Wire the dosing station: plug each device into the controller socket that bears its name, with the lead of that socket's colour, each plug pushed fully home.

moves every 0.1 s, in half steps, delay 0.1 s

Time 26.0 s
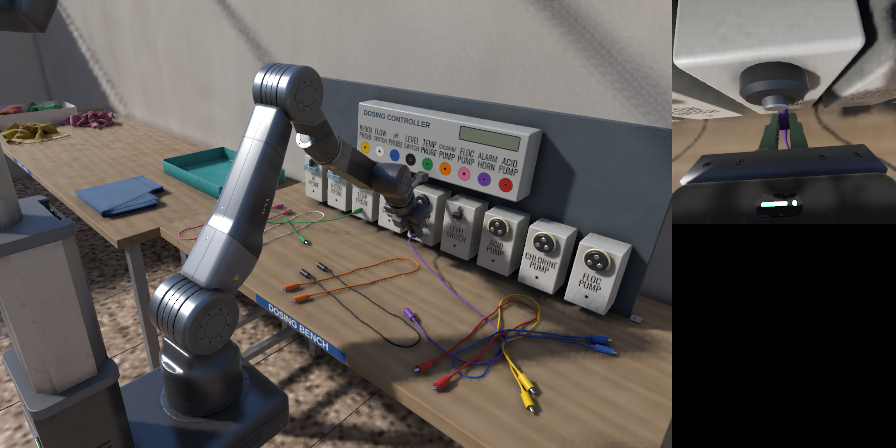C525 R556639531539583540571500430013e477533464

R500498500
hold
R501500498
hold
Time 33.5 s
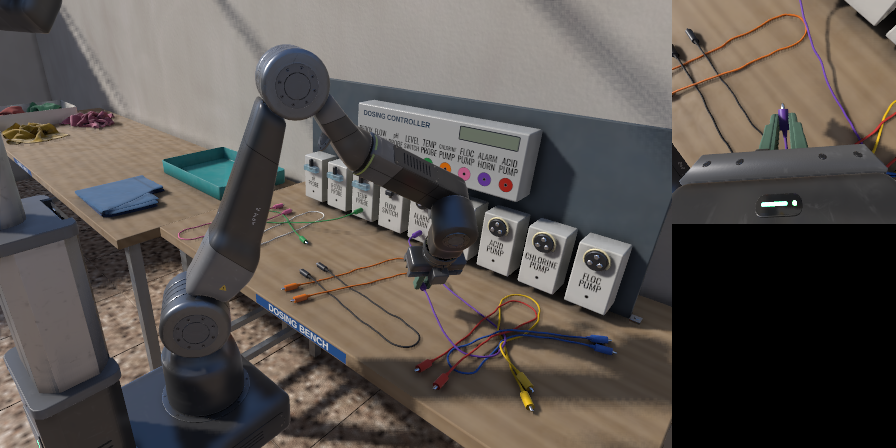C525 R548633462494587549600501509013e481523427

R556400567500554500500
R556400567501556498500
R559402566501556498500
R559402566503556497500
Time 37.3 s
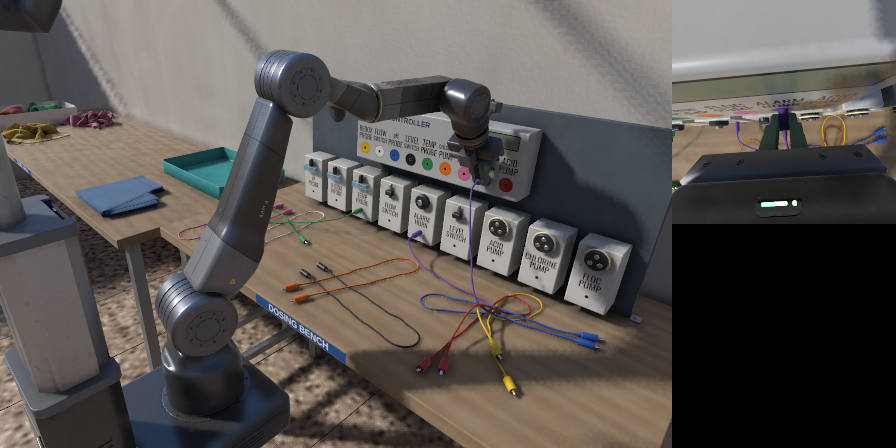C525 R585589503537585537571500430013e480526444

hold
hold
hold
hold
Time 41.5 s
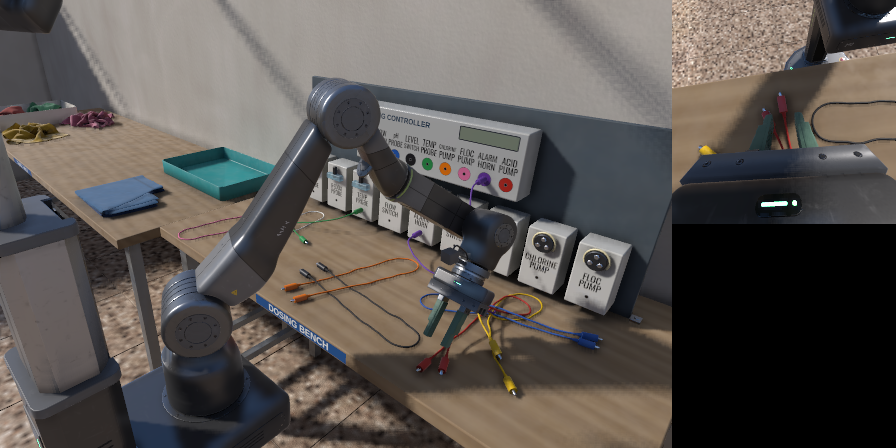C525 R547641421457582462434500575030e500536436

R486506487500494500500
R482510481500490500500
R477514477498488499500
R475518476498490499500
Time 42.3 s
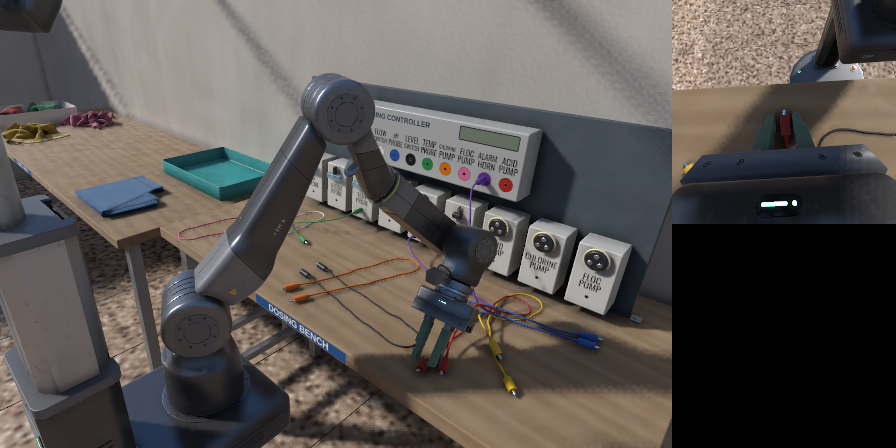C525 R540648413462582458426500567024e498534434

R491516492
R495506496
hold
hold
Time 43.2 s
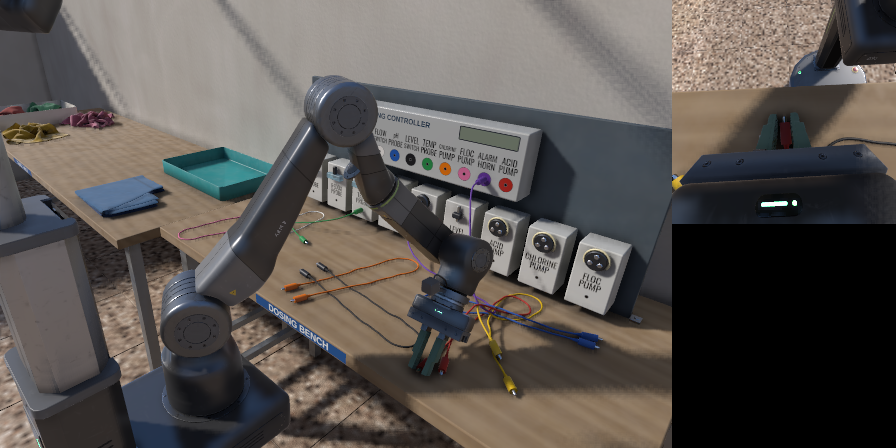C525 R539651411461582457426500567018e499535434

hold
R502500505
R508500512
R513500516
R514500517
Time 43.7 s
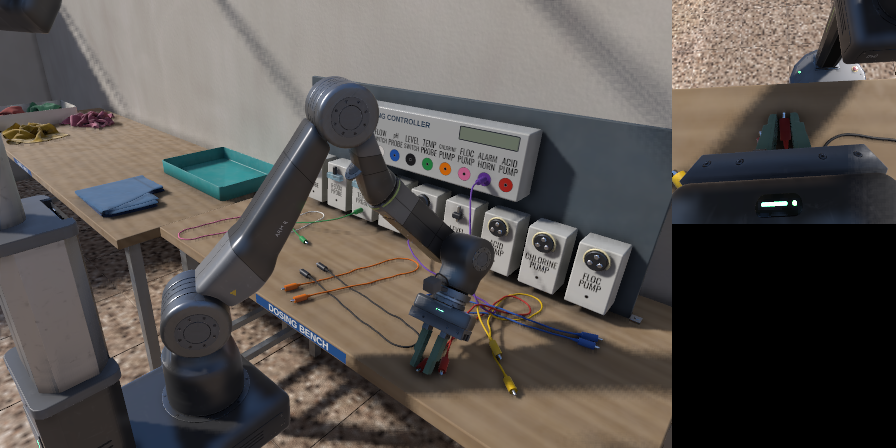C525 R540651413461582457426500567018e500535435

R511500515
R505500509501498498482
hold
hold
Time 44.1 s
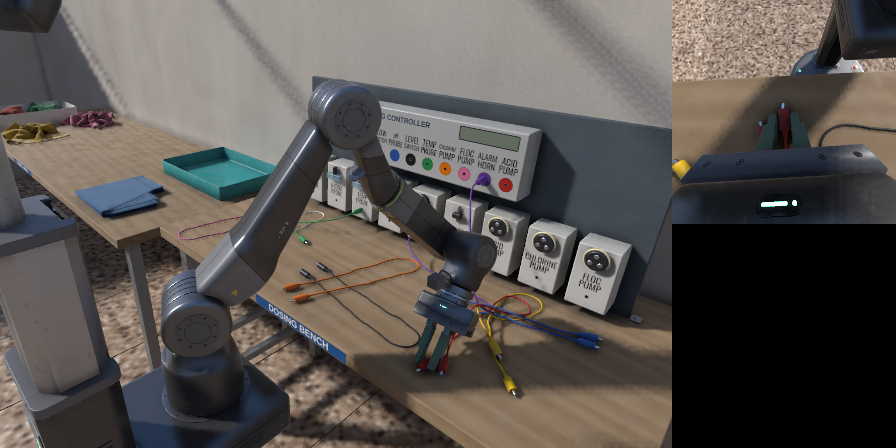C525 R542651415462582457425500567017e501537436

hold
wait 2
R500486500
R504470502503496499500
R513454505511480500500
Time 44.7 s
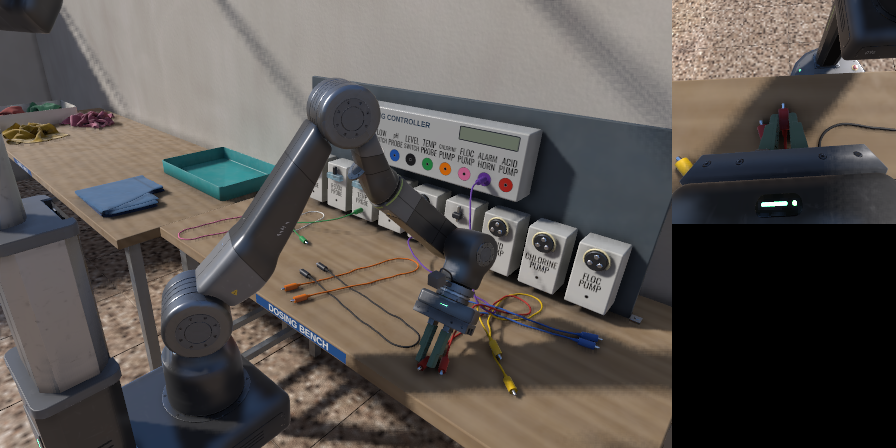C525 R542649415462582457425500566013e500536436

R525444513519462502500
R534446521523446501500
R540452528524436499500
R540462534522430499500
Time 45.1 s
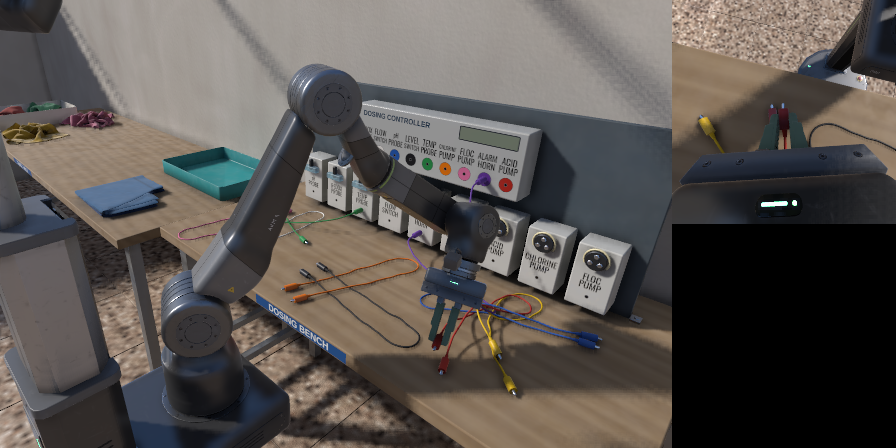C525 R549638419475588459408492538013e493531434

R535468541518428499500
R530474547514426497500
R526478552510424496500
R525482554510424496500
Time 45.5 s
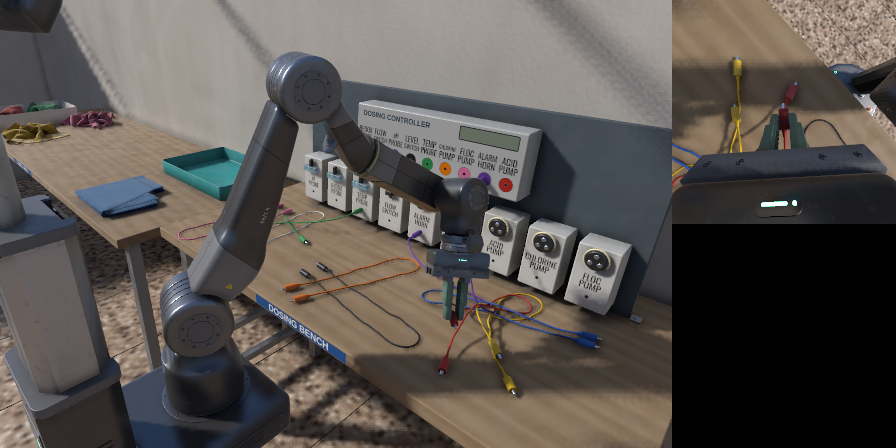C525 R557632428498593463402491483013e485526435

R525482554510426498500
R526484552510426498500
R525484554509424495500
R524484556509424495500
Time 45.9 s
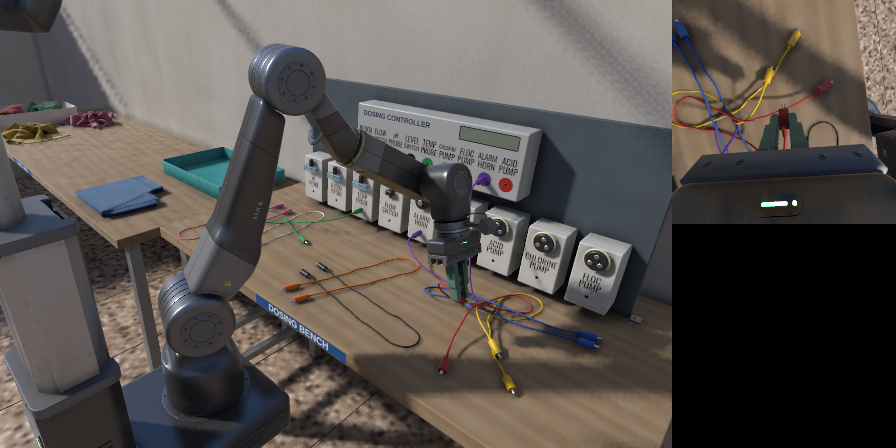C525 R563628442521595477431497427013e477523435

R524484556507424494500
R523488558506424492500
R521490559504424491500
R522490560504426491500
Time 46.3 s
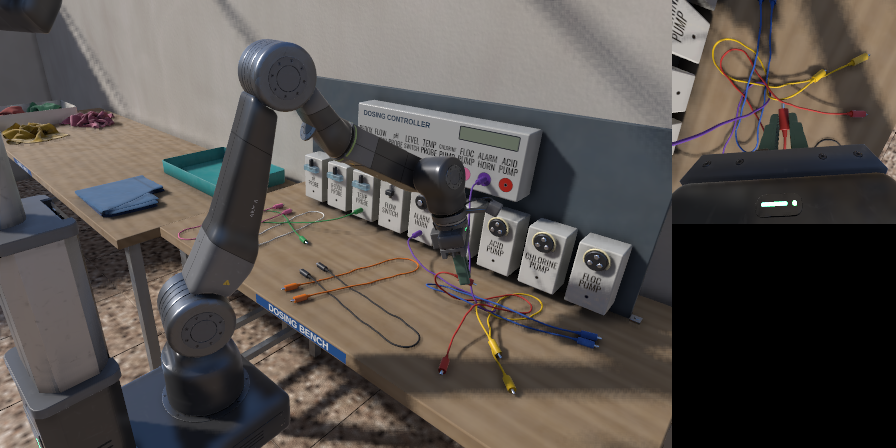C525 R568626453533594494475502403013e474522435

R530488563505426489500
R537488566505424489500
R541494567507424488500
R537524566510428482500
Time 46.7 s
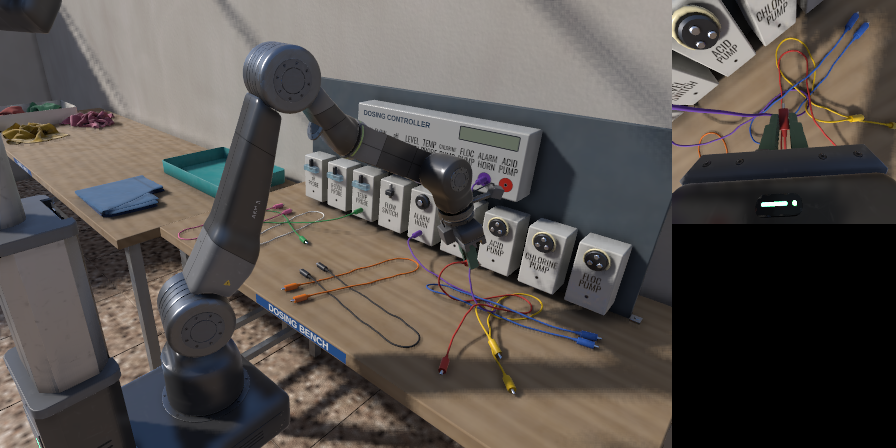C525 R577624469537591520537506407013e478523436

R531556561509434478500
R535568556507450479500
R539562551505468483500
R536540543503484488500
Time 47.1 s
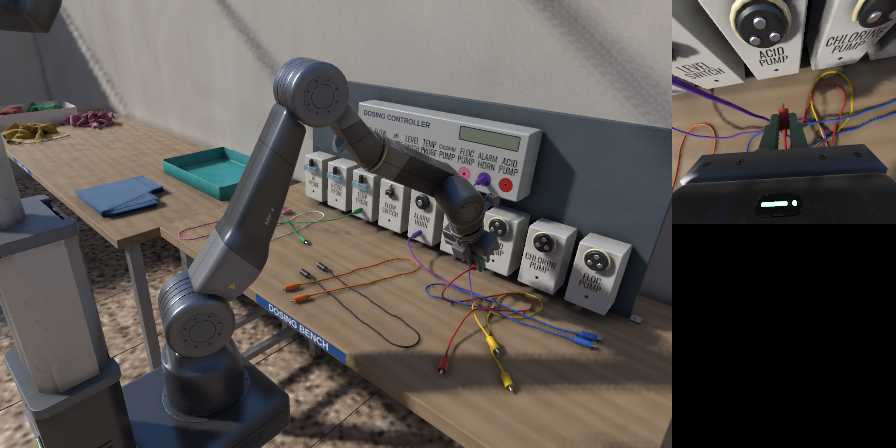C525 R584635480538584538568503427013e487529439

R526514531
R513500516
hold
hold
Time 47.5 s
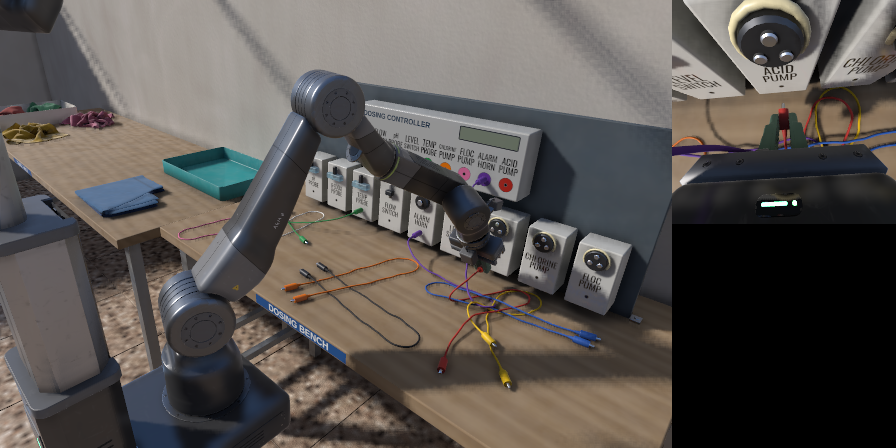C525 R589639486539582541571501430013e494534443

hold
hold
R504498506
R512498514498500499500
R514498517
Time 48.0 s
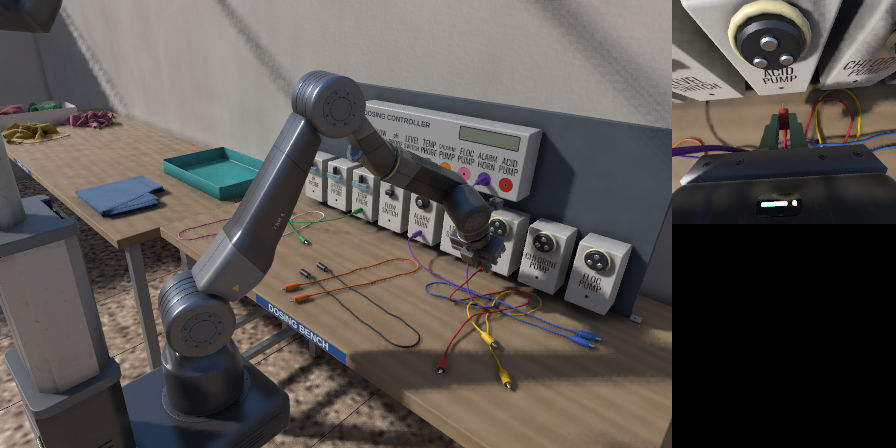C525 R591639487539583540571500430013e495535444

R513498516
R512498514
R510498513
R510496513
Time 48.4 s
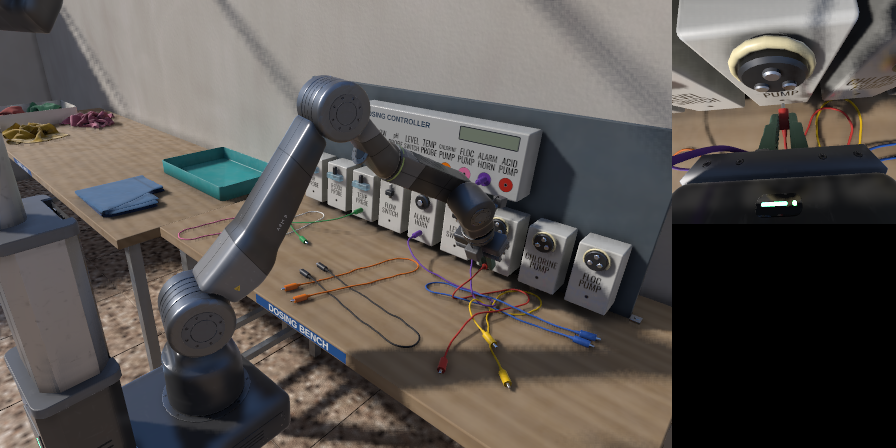C525 R594639490540583540571500430013e496536446

R512498514
R513498514
R515498515
R513498514
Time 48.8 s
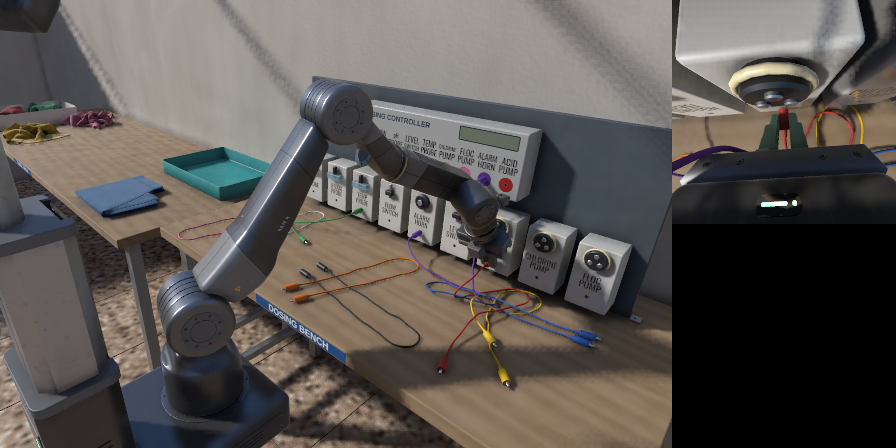C525 R595639492539583539571500430013e498538447

hold
hold
R505498504
R500498500503500497517
hold
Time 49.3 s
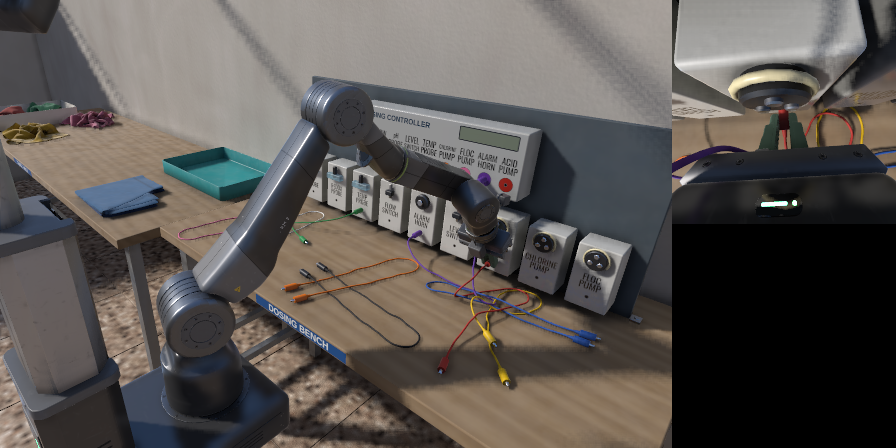C525 R596639492539583540571500430013e498538447

R500496500501500498500
hold
hold
R496498498
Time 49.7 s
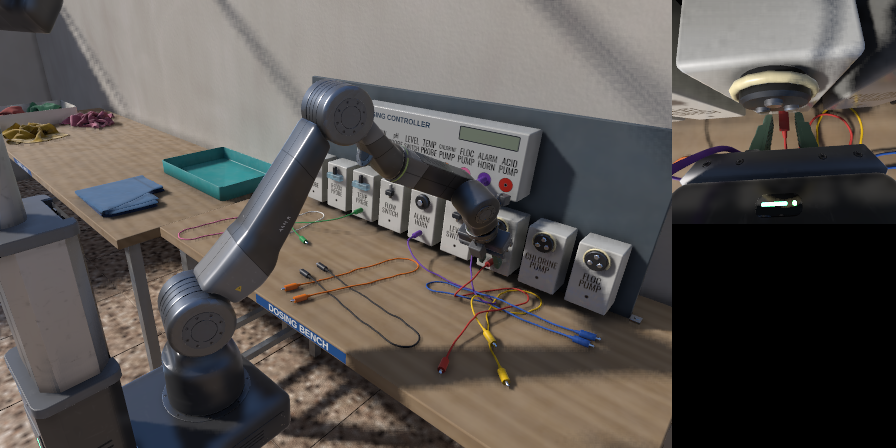C525 R596639493539583540572500430030e498538447

hold
hold
hold
R488490488
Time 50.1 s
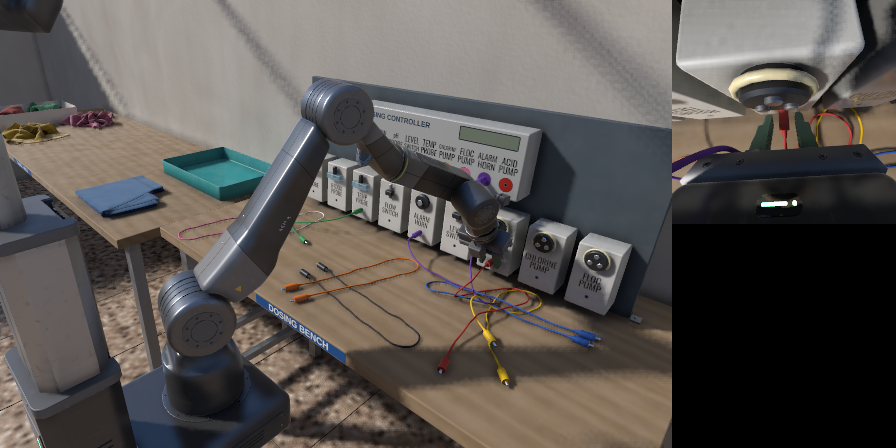C525 R596639492539583540571500430030e498538447

R475478476
R459462459
R445452444
R432442430499502502500
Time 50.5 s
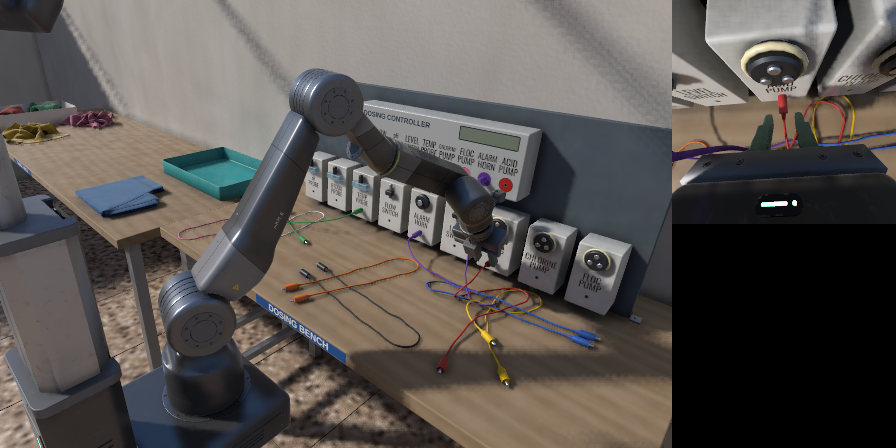C525 R588632484540582540571500430030e490530441

R425442420498508504500
R433458422500532511500
R451478427499556517500
R469496439498570519500
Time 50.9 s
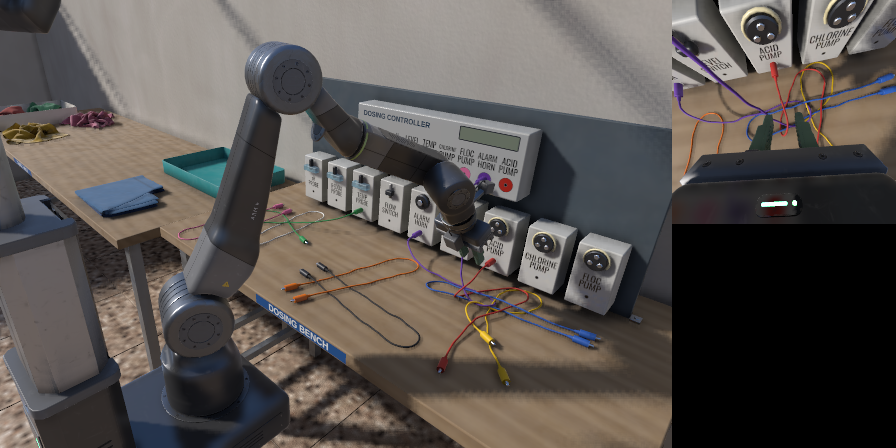C525 R575623469541585534559504419030e477522433

R483502449499576517500
R487506453500578515500
R484508450498578514500
R484510450498578514500
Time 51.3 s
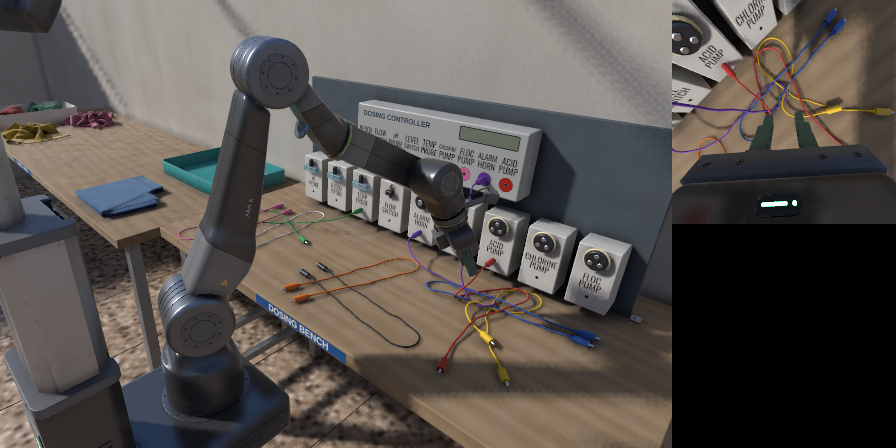C525 R571624458542590510506508400030e472520432

R484510452497578512500
R483510454496578509500
R480510455495578507500
R480510455494578504500
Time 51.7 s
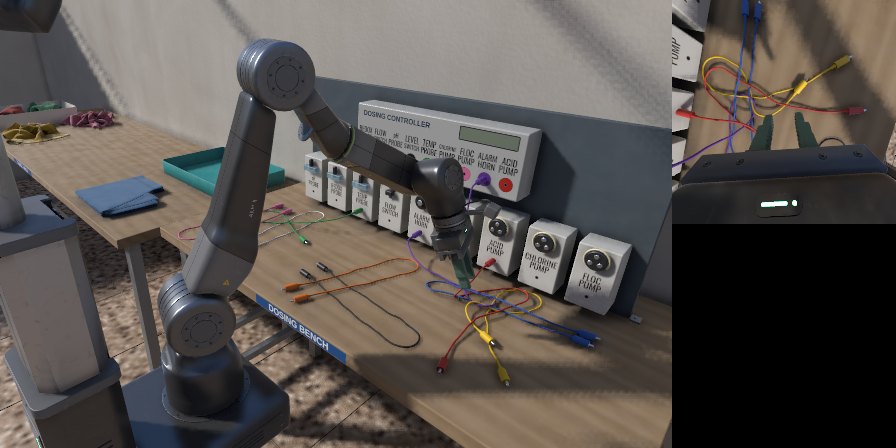C525 R568626447533593485449504414030e474521434

R480512455494578504500
R479512456493578501500
R478514456491576501500
R478514456491576501500
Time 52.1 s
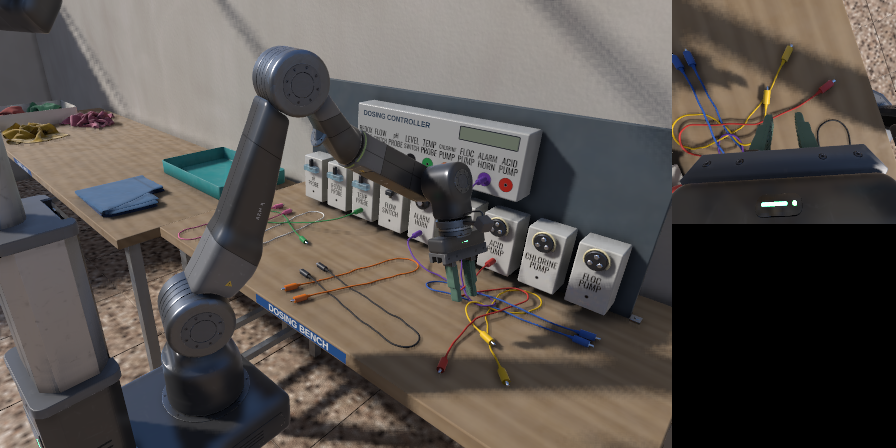C525 R563629437513592464407499463030e481525437

R478516456491578501500
R475518457489578500500
R475522461489574500500
R475526466487566501500
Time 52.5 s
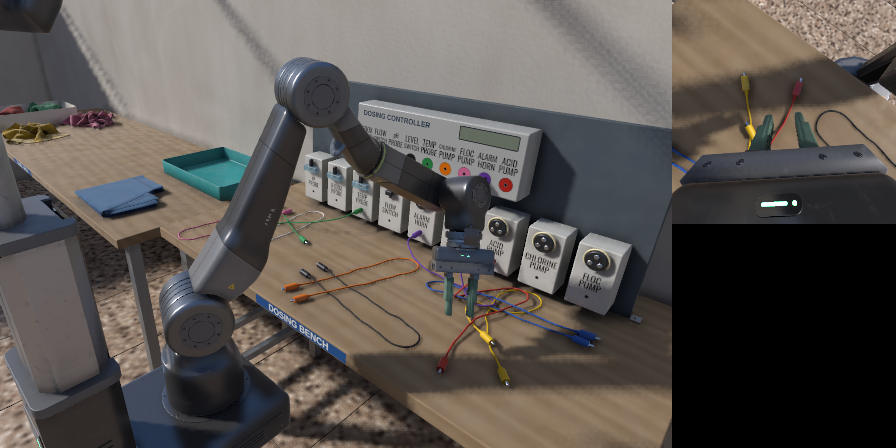C525 R559633428492590457401498513030e488528438

R478528471487556501500
R482528477491538501500
R486524483494520499500
R489514489497508501500
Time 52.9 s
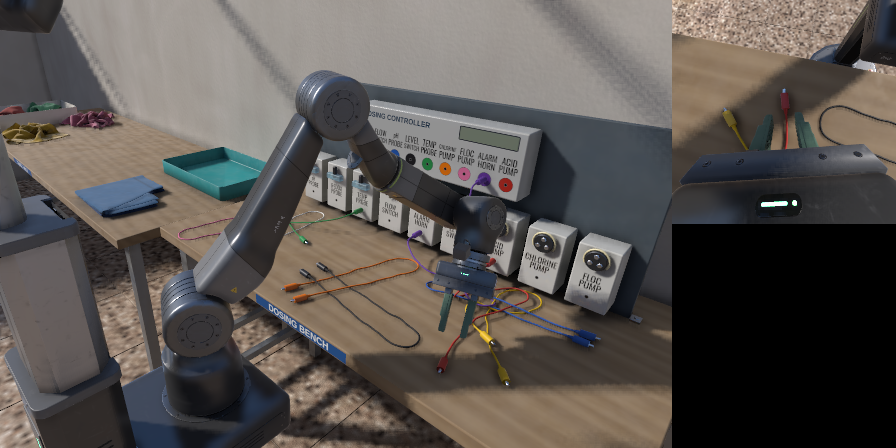C525 R555639422476586456412500547030e496533438

R495504496500502500500
hold
hold
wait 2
R493508495500498500500
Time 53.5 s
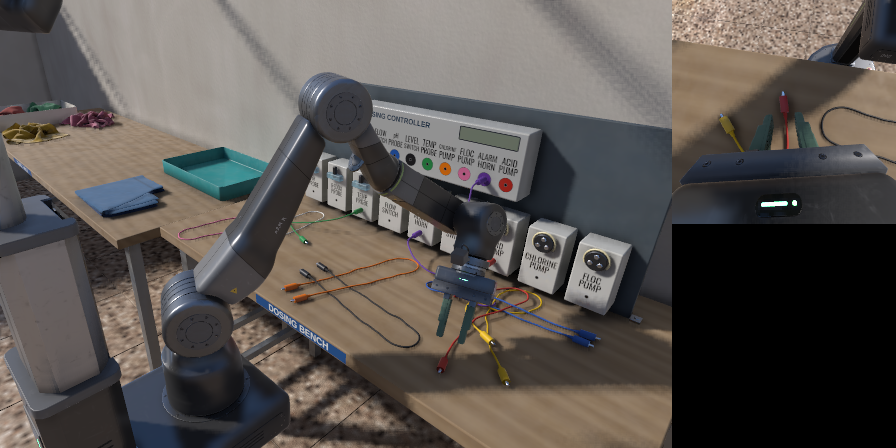C525 R554641422475586455413500549030e497534437

R490518487500496500500
R485532479500496500500
R484542476500496500500
R485538479
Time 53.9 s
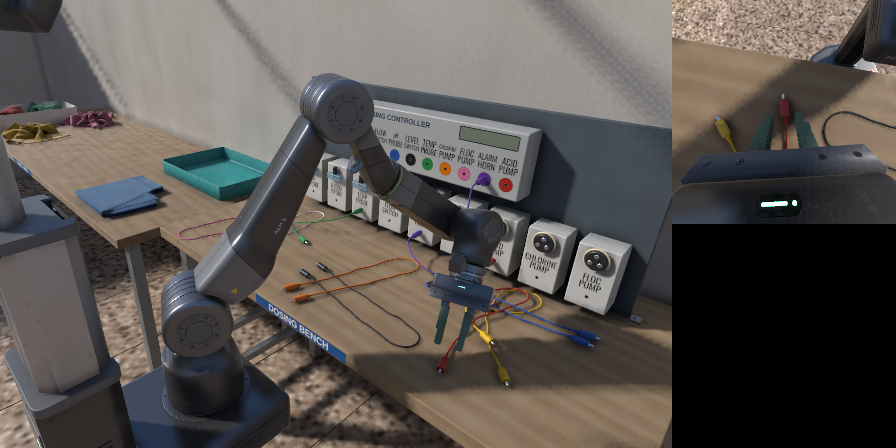C525 R553645419475586455412500547030e498535437

R489526485
R492512492
hold
R498500499
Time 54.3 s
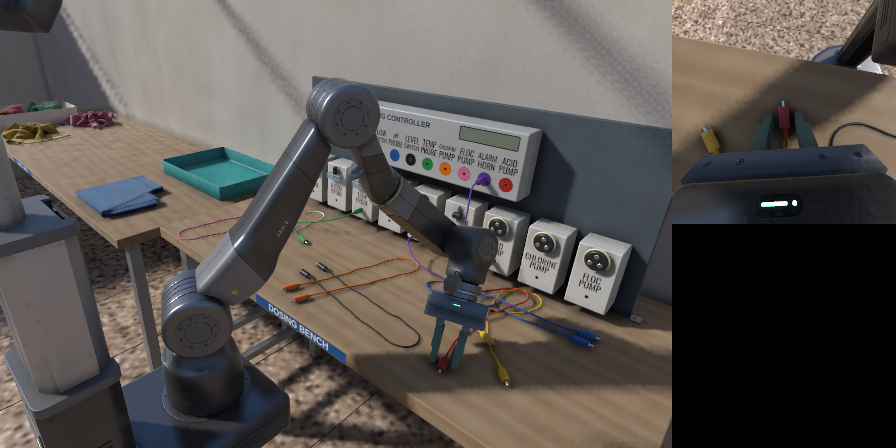C525 R551651416476586454411500546030e500536437

R498500499500500500469
hold
hold
hold
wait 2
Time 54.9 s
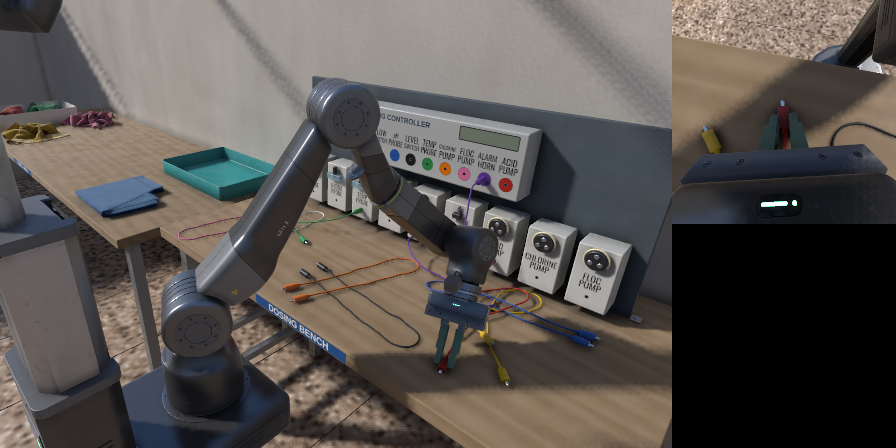C525 R551651416476586454411500546014e500536437

hold
hold
R496486500
R499470502503496499500
R509448510506482501500
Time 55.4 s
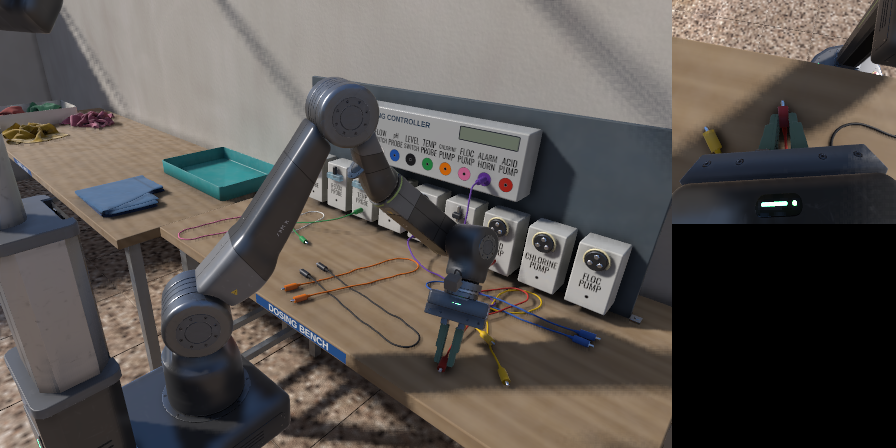C525 R551649416476586455411500546013e500536436

R519434521510466502500
R528426531513450501500
R533426540514438502500
R533430549513430501500
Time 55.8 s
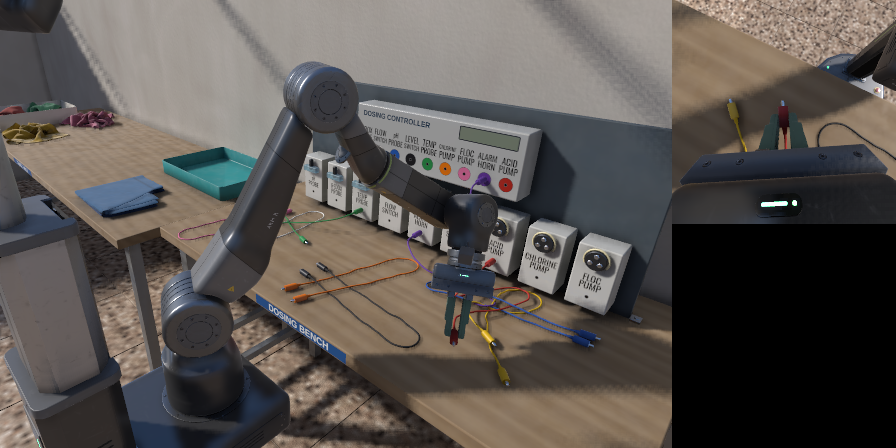C525 R556635421489589456402496518013e491530435

R531434555511428500500
R528438557509428499500
R524440560507426499500
R524440560505426498500
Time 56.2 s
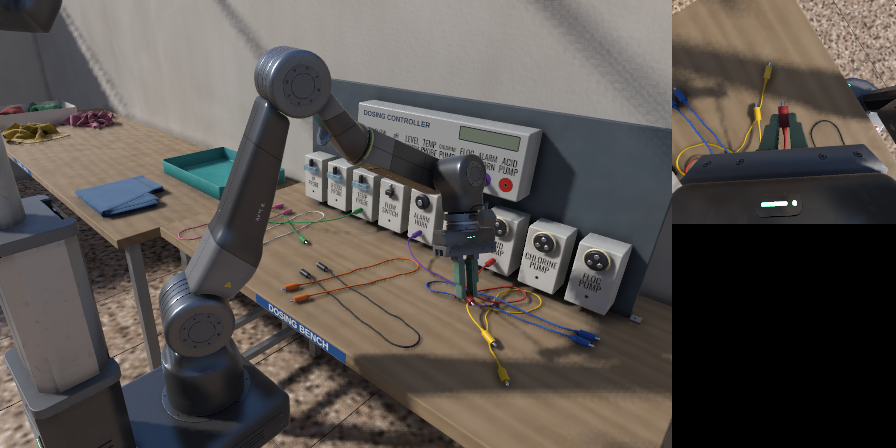C525 R564621433511592463407496464013e480524435

R524440560505428498500
R524442560505428498500
R522442561506426496500
R522442561505426493500
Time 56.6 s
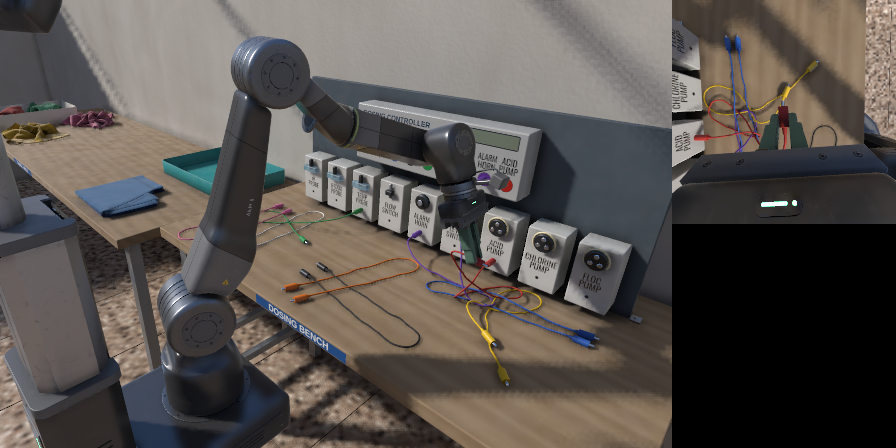C525 R569609447529593478440499420013e472520434

R521444563503426493500
R521446563503428493500
R521448563501428492500
R521448563502426490500
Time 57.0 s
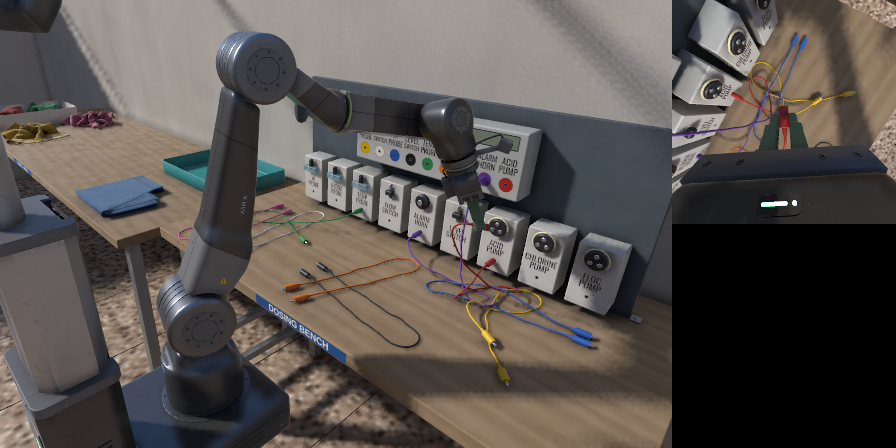C525 R574597460540591499491504400013e467519432

R523450564503426488500
R525462563504428486500
R530478563503430488500
R534496558502438490500
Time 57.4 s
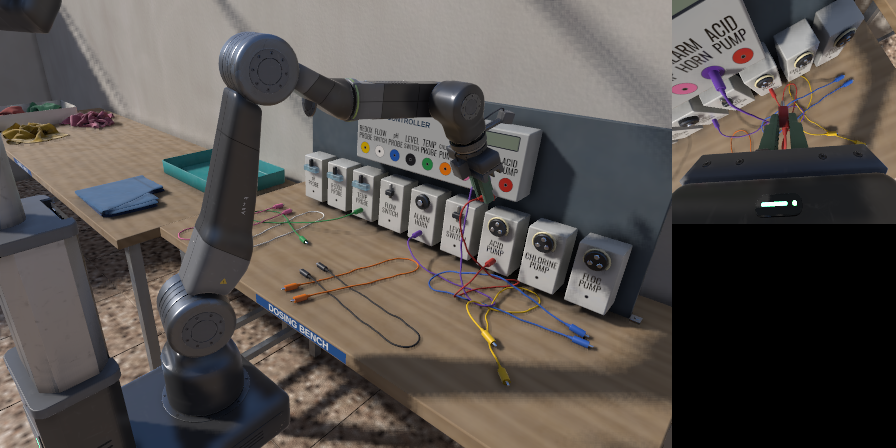C525 R580588475542587524544503410013e468519432

R536508552500448489500
R530510541501468494500
R521504528499484497500
R509500515
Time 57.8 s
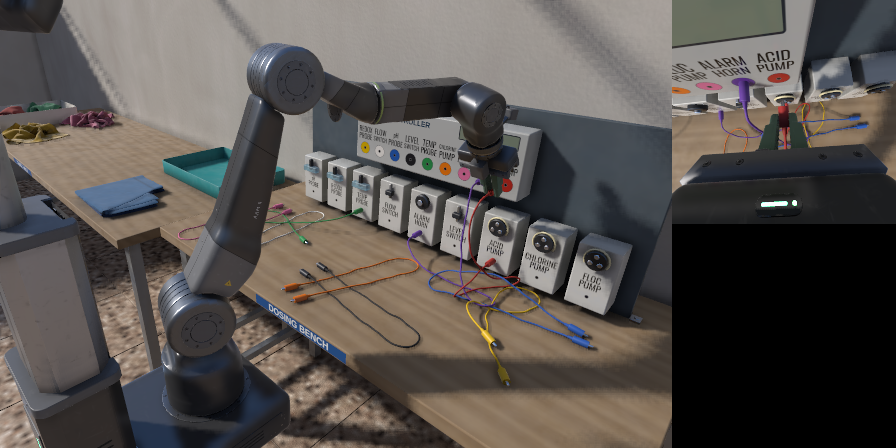C525 R588589486537585537571500430013e479524437

R500498504501500498500
hold
hold
hold
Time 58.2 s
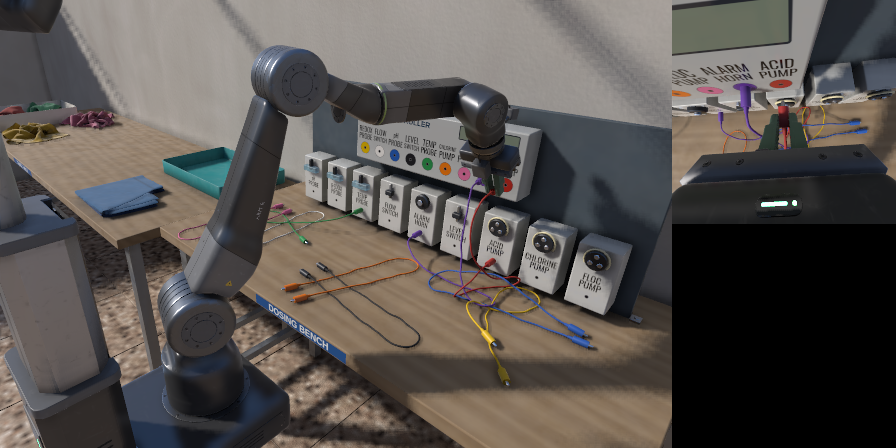C525 R588589486537585537571500430013e479524437

R504498506
R512498514
R514498517
R513498516
R510496513
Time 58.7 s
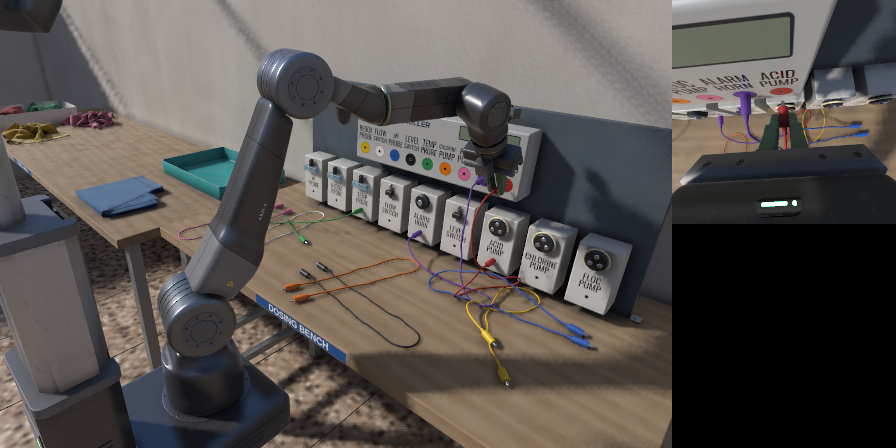C525 R591589489537585537571500430013e482526439

R511498511
R512498512
R512498514
R515500515
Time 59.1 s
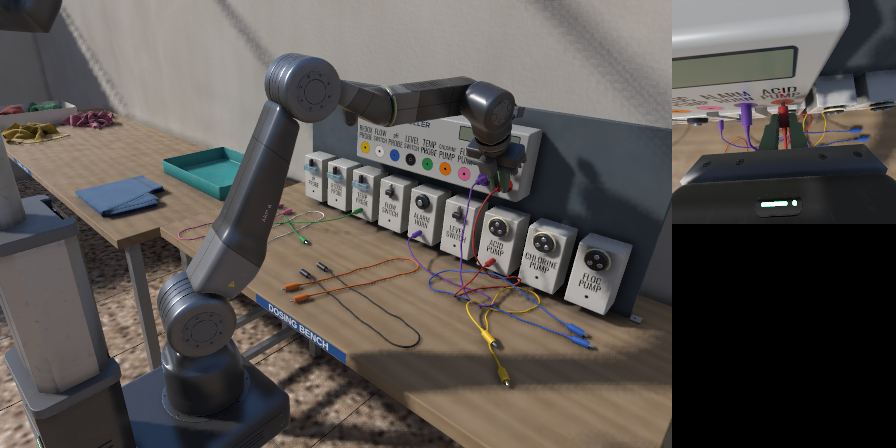C525 R593589492537585537571500430013e484527441

R515500515
R512500512
R512500512503500497500
hold
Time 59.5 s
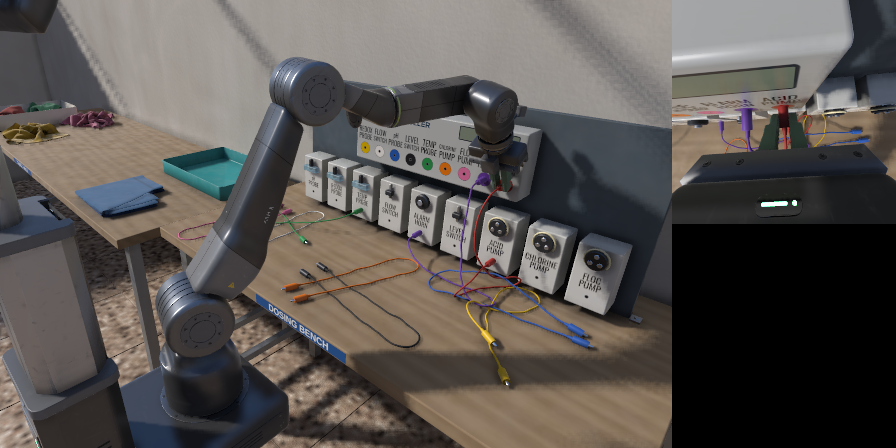C525 R594589492536586537571500430013e486529442

hold
R506500507
R502502501502500496517
R500502500
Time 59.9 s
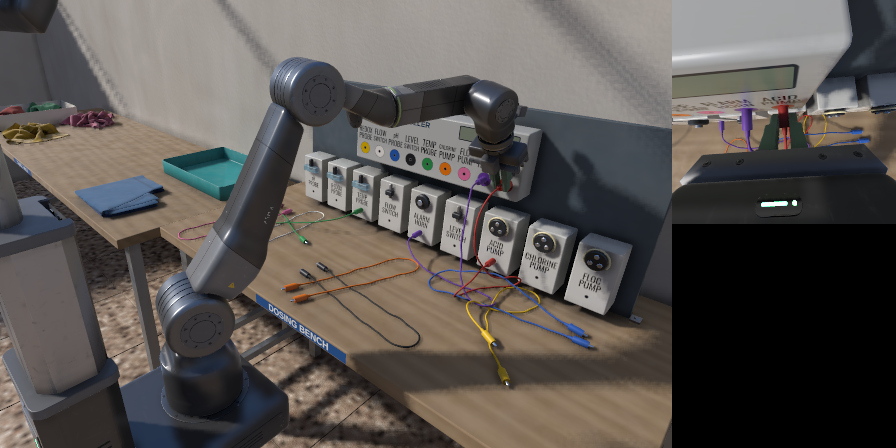C525 R594589492536586537571501430013e486529442

hold
hold
hold
R496496498
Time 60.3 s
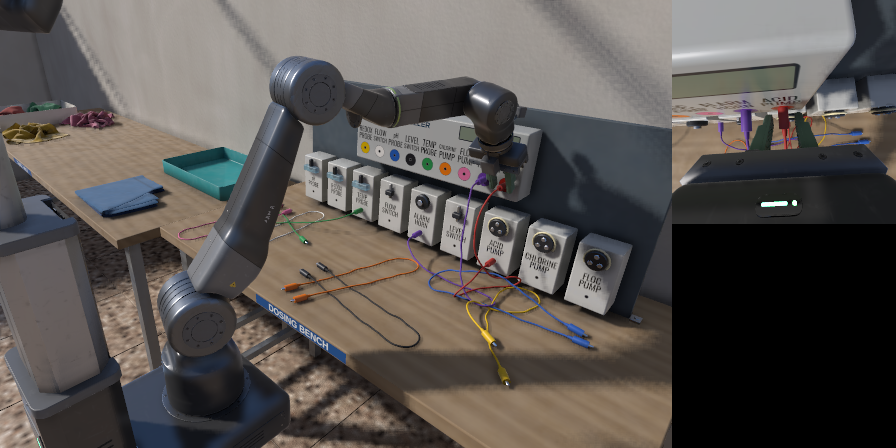C525 R595590493536585537572500430030e486528442

hold
hold
hold
R492486494
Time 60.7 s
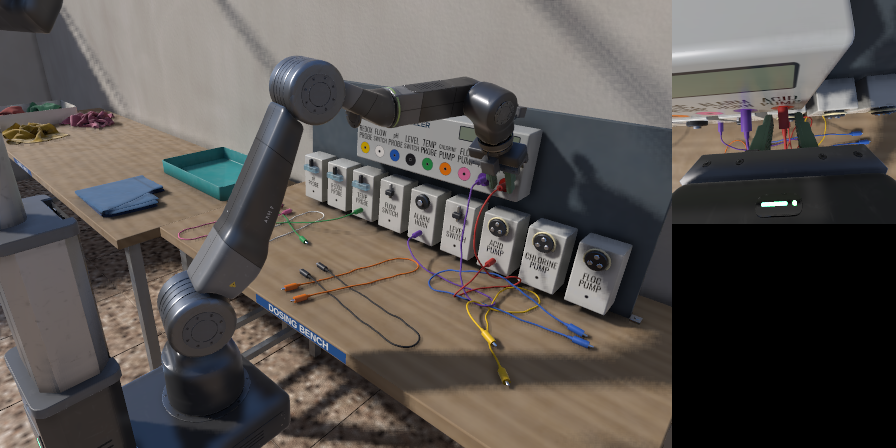C525 R595589493537585538572500430030e485528441

R483472488500502500500
R464454487503510499500
R444448489504518500500
R414452498506528502500
